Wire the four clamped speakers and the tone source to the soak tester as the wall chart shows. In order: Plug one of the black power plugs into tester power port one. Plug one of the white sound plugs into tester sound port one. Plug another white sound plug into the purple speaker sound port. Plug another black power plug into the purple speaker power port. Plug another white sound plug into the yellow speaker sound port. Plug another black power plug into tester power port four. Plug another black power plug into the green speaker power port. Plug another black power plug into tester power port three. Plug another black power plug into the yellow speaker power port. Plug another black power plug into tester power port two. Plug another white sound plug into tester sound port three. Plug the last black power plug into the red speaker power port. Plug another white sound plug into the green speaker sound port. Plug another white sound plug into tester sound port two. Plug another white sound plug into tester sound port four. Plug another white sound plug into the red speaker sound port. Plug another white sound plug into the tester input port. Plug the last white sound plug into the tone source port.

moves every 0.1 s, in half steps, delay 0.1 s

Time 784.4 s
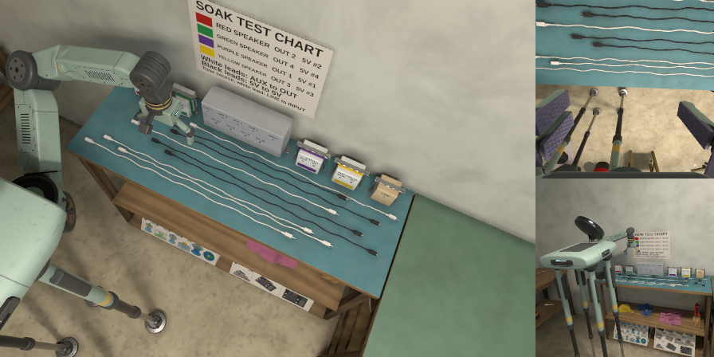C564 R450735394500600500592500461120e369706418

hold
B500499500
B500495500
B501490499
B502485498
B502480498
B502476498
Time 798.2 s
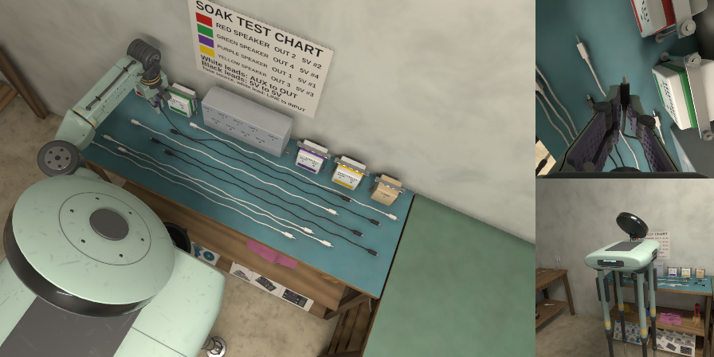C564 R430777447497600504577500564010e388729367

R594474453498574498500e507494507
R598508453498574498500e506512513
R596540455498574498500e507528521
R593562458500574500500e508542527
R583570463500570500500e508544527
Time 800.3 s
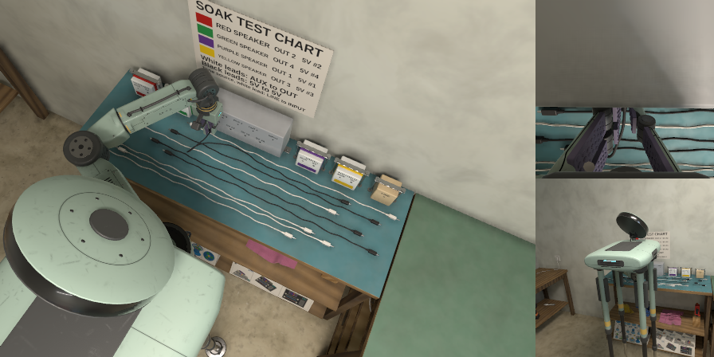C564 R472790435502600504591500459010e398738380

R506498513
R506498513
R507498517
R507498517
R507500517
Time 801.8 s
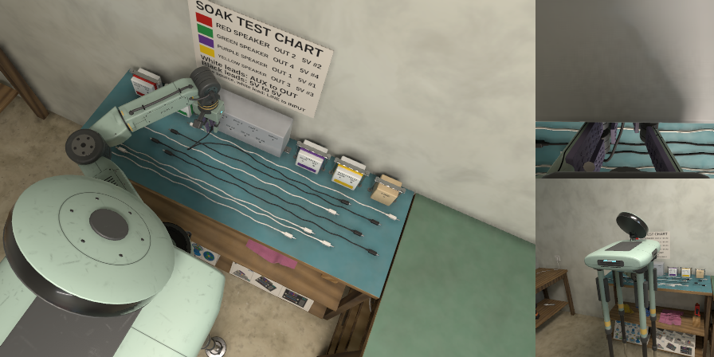C564 R473790436502600505591500459019e399738381

hold
hold
R498490498
R497474492
R487464484500498500500
R476464475500492498500
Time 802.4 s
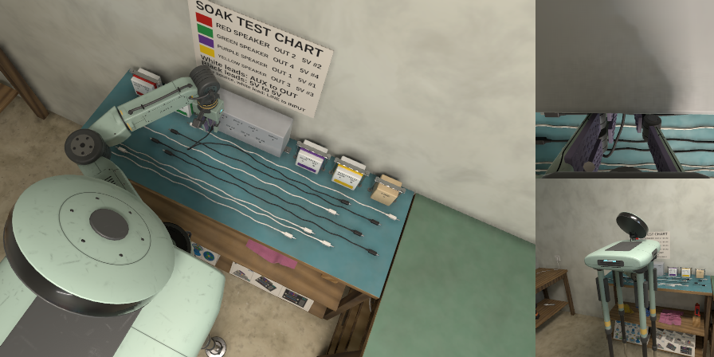C564 R473787436502600505591500459020e399737380

R470474478501476496500
R474488490501452492500e473490470
R482498501502438490500e480488475
R481502507502434490500
R477504508504430489500
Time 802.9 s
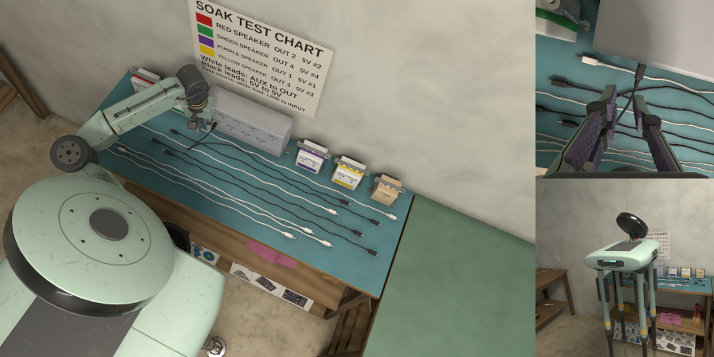C564 R467782432505600507599496488020e392734373

R477504508504432487500
R479504509504434487500e480498475
R479504509504432489500e484490476
R477506510502432490500e486490478
R473510510504432487500e484496476
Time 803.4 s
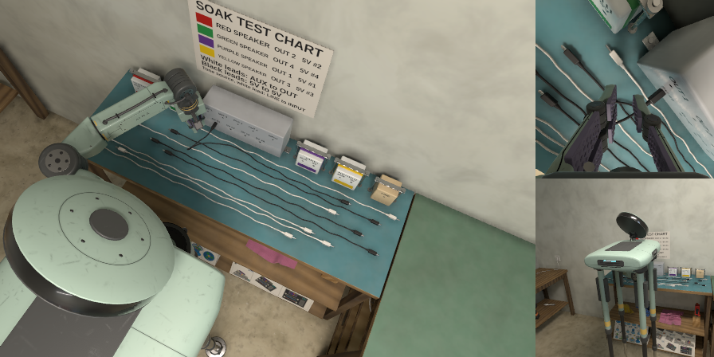C564 R461783434509598515587485548020e387733367

R476514512504432487500e487498480
R482520513504434489500e492500489
R493524519503450491500e500504502
R502524526501476496500
R506518523
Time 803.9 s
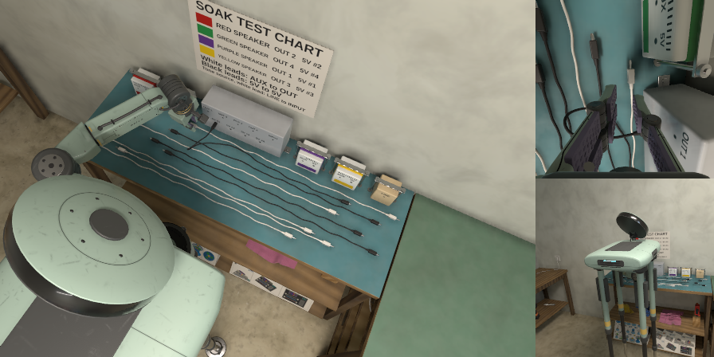C564 R456787438508597523545476586020e384733364

R504510512
hold
hold
hold
R501514504
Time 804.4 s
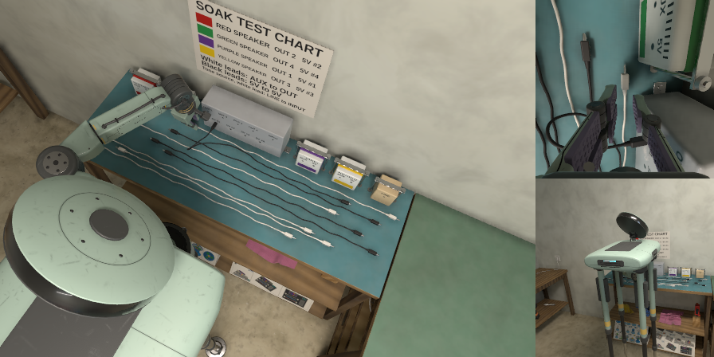C564 R457790441507597523542476587020e386734366

R501528508
R503536510
R503538510
R503536508e503512508
R501530508
